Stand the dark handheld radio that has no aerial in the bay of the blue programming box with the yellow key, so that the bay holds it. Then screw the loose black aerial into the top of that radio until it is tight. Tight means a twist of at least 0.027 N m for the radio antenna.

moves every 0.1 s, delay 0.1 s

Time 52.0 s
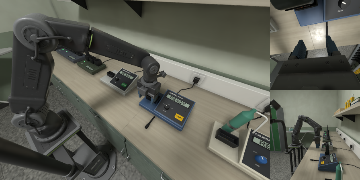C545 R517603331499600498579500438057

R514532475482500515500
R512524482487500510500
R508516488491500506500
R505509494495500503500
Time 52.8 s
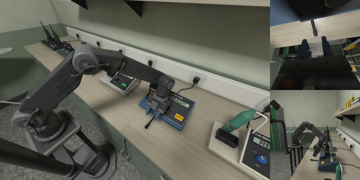C545 R523619318473591467578501438040

hold
R499506499500500500496
R498513497500500500490
R497520496
R497523496500500499488
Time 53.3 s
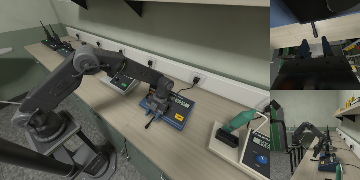C545 R523621317473591467578501438037

R497522497
R498517498
R499512499
R500508500500500500497
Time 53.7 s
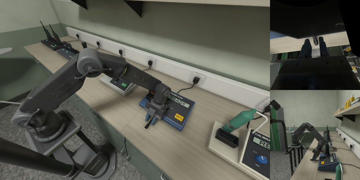C545 R521630316474591467578500438025

R500505500
hold
R500501500
R500500500500500500478
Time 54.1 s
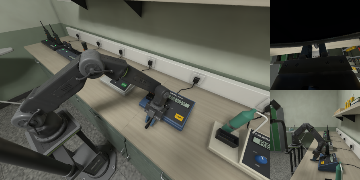C545 R521632316474591467578500438022

hold
R500500500
hold
hold
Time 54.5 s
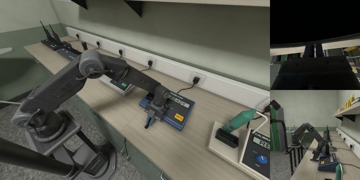C545 R521632316474591467578500438009

hold
R500491500
R500480501501500500500
R498467505505498498500
R496459509511496496500
